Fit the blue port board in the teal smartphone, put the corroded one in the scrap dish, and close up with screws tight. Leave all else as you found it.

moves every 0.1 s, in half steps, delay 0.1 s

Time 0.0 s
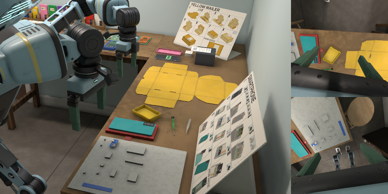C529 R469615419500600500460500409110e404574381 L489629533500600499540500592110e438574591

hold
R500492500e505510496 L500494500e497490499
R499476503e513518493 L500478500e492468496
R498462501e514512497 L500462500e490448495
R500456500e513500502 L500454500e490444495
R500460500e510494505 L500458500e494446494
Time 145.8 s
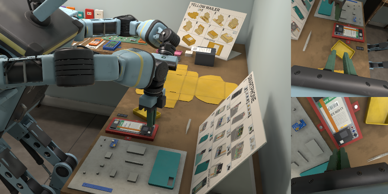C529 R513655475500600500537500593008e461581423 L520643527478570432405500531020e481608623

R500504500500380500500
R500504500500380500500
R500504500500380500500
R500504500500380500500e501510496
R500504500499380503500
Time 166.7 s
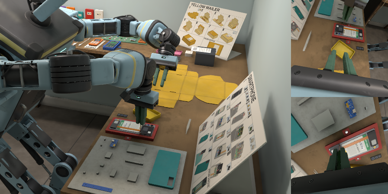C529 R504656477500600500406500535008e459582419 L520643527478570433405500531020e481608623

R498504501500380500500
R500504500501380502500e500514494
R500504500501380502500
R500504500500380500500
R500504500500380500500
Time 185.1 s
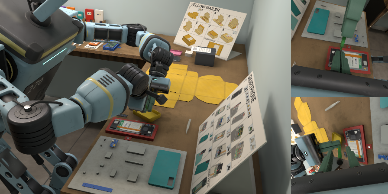C529 R507635476519575563477566428036e442603390 L509649487477571433405499531001e494610597

R488454460501502504500
R485468465503512509464 L500504500503496503500
R482488479511526519500 L504502499507490508500
R478510493520540531500 L508504499513478519500
R478530504526554544500 L515508499522460532500
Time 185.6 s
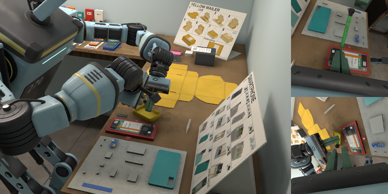C529 R503627468520573565460567437006e435599384 L510650487478572435404494526001e495609596

R476542511530560549500e472512480 L521510499529446541500
R474546511531560553500 L521512499532440542500
R474542509532558554500 L521514499534436541500e509462465
R474542509535556556500 L523512498534432541500e506456464
R474544511534554554500 L523512498531430540500e505468466
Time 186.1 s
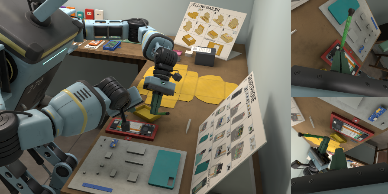C529 R496638471525564572411545491000e427603379 L516653487482582446415460467001e497602589

R476544511532550554500 L522514501530428536500e505474466
R479536507529542547500 L522514501531426534500e503470465
R485524505520530533500 L523510498530426532500e501466460
R491514503512516521500 L521512499529426528500e501472455
R496506501505506509500 L522512501528424526500
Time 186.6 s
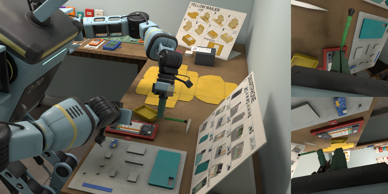C529 R490648473529556577406503534000e421607376 L522656487487591461473459413001e498594579

L523514500528422524500
R500500500500500500500 L523512498526420520500
R500500500 L521512499525420517500
L522512501524420515500
L523512500524418513500
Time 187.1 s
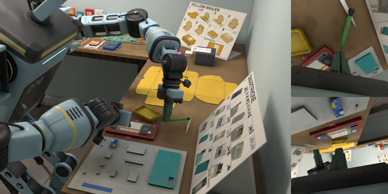C529 R490648473529556578406500535000e421607376 L528660487492597478548484414001e497588567

L523512500522418509500
L523512500523418505500
L522510501522416503500
L519514500517424500500
L515524501513440500500
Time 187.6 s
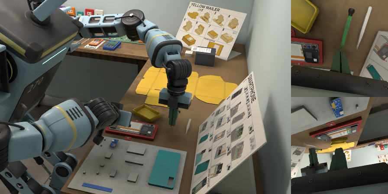C529 R490648473529556578406500535000e421607376 L534662487498600495596500472001e494587554

L511534500510460499500
L504538501
L502536499502496499500
L500526500
L500512500
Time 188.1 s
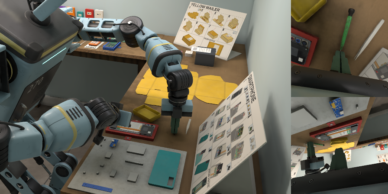C529 R490648473529556578406500535000e421607376 L536671487500600501600500496001e493592547

L500506500
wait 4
R502500499
hold
hold
R502512512 L500504500498502501515
R504526528 L500498500
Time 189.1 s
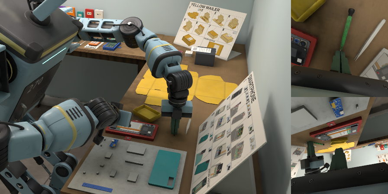C529 R490648473529556578406500535000e421607376 L536672487500600501600500496001e493592547

R507546549 L500484500500500500500
R507558563 L497468499500504500500
R506552553 L491464499500526500500e498472507
R506538534 L485468501499552498540e500470511
R503520514 L480480498499572498540
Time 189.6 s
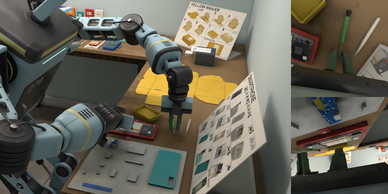C529 R492660485529556578406500535000e432611383 L535666487500600500599500488016e493589548

L478488497500584500530
L476490498500590500500
L474494499500590500500
L476494498499590498500
L476494498499592498500
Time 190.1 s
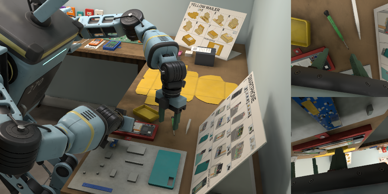C529 R492662487529556578406500535000e434613384 L529663486500600500562500421061e494586552

L476494498501592497500
L476494498502590499500
L476492498500590500500e501494508
L476494498500590500500
L476492498499590498500
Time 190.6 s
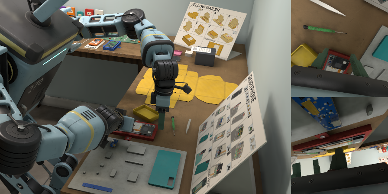C529 R492662487529556578406500535000e433612384 L522661486500600501480500402061e495585555

L476496498499592498500
L477492500500592500500
L477494500500590500500
L476494498500590500500
L476494498500590500500e500498506
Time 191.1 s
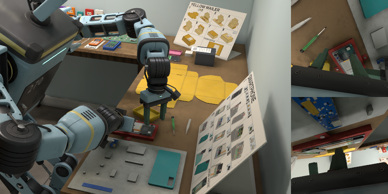C529 R492663487529556578406500535000e433612384 L516659485500600500413500452061e495586558

L476494498499588498500e501496502
L478500499499580498500
L487514500500552500500
L496526499501524502500
L499520498
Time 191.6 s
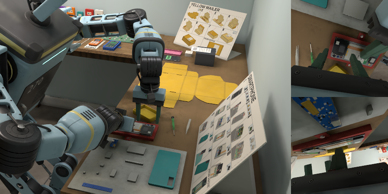C529 R492662487529556578406500535000e433612384 L510659485500600500402500522061e496587559

L500508500
hold
hold
R502504506 L500512500499500498492
R501506508 L501522502499498498500
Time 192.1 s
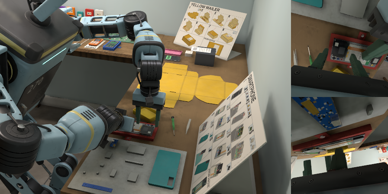C529 R492662487529556578406500535000e433612384 L510662485500600500403500526061e496589559

R501512508 L501526502
R502516506 L501522502
R501520502 L500516500
R497520499 L500510500
R497526497
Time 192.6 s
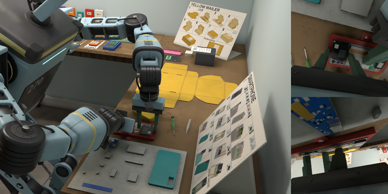C529 R493665489530555578406501535000e435614386 L510667485500600500403500525053e496591559

R497530497
L502504499500500500460
R496530495496500506500 L502504499500500500460
L502504499500500500460
L502504499500500500490
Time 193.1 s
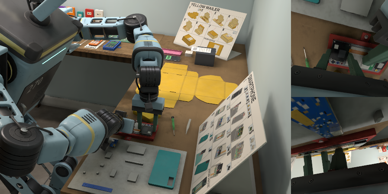C529 R493665489531553579407501536000e434615385 L510668485501600500403501525045e496592559

L502504499500500500490
L502504499500500500490
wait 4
L502498499
L500492500
L500488500
L502488499
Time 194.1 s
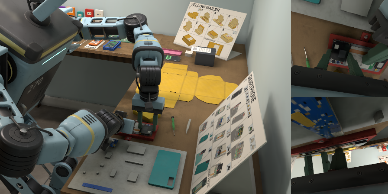C529 R493665489531553579407501536000e434616385 L510667485501600500403501525044e496591559

hold
hold
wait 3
L504502501
hold
hold
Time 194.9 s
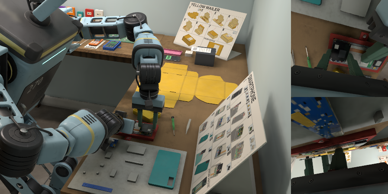C529 R493665489531553579407501536000e434616385 L510665485501600500403501525044e496590559

hold
R495522491 L503484501
R493510486 L501468508
R493490479493498505500 L492470539
R496472478494492502500 L484482574
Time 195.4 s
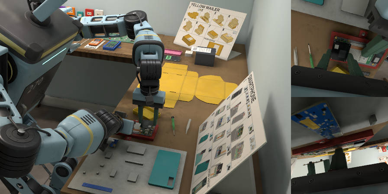C529 R492665487530555578406500535000e433615384 L510661487501600500403501525044e496588561

R509470484494478502500 L479492603e499476600
R520482495496462501500 L477500614e493480611
R525494506500448500500 L476504619e486492615
R527502512502444499500 L477506621e477494614
R518512515502460499500 L475506621
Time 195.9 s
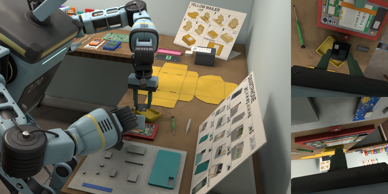C529 R496660485503557582400500504000e436618387 L505660516501600500403501525044e495583588

R508516516502480499500 L474504619
R501514510 L476504617
L478508612e444512605
R500502500 L482522587e453518578
L488536557e471520544
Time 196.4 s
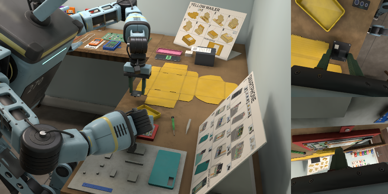C529 R498662487492555583401500490000e443622395 L499661548501600500403501525044e483585619

L495546527502500499500
L498544507
L500532500
L502518499
hold
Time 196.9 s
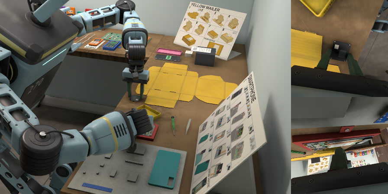C529 R498662487492556583401500490000e443623395 L497671553501600500403501525044e480590624

R500502500
hold
hold
L502506499500500500510
L500500500500500500508
L500484500
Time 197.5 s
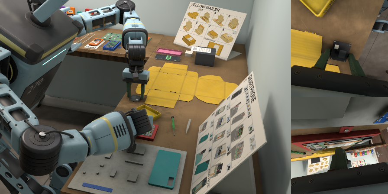C529 R498662487492556583401500490000e443623395 L497671553501600501403501525054e480590624

L498466494
L491462467
L481468435500500500487e533470448
L476476407
L470484392501500502500
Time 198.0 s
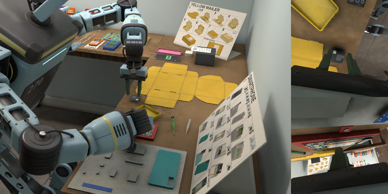C529 R498662487492556583401500490000e443623395 L495663543501600500403501525039e483586619

L466488385
L466486385e538484387
L466486385e528484382
L468488384e519488381
L469490388e510494384
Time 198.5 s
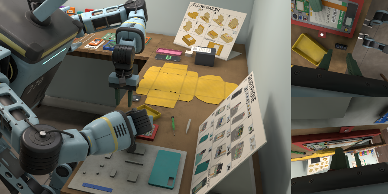C529 R498662487492556583401500490000e443623395 L485659512501600501403501525039e494581588

L470494398e503498399
L481512435498500501500
L492524471
L499520496
hold
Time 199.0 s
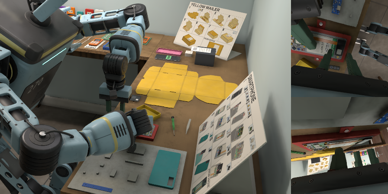C529 R498662487492556583401500490000e443623395 L480662493500600500403500525039e496583566

L500502500
hold
hold
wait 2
L498498501
hold
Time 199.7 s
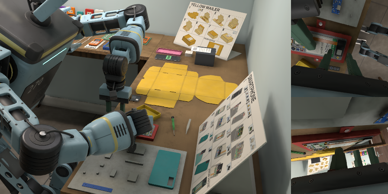C529 R498662487492556583401500490000e443623395 L480662493500600500403500525039e496583566

hold
hold
R499504503500498500500 L501512497500500500492
R498508505 L501522497
R498512505 L499528498501502502500
R499514503 L499524498
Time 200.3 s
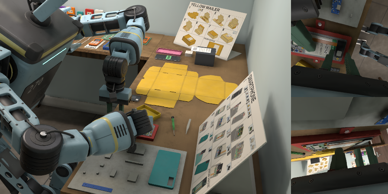C529 R498663488491556583401500489000e443623395 L480664493500600500403500525031e496584565

R500516500 L499518498
R500518500 L500512500
R499522498
R499526496
hold
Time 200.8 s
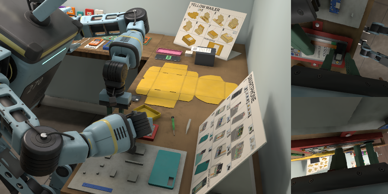C529 R498665488491554583401501489000e443625396 L480668493500600500403500526031e496587564

R499526496494500502500 L500506500501500502469
hold
hold
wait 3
L500500500
L500496500
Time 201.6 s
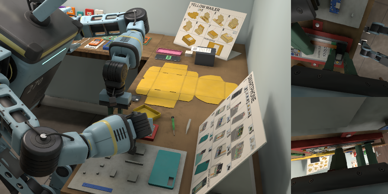C529 R498665488491554584401501489000e443625396 L480668493501600500403500526023e496587564

L500490500
L500488500
hold
L503498501
hold
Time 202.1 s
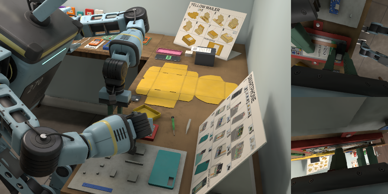C529 R498665488491554584401501489000e443625396 L479665493500600500403500526023e496586565

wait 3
L503500497
hold
hold
L502502499
hold
hold
R498518494 L503484501
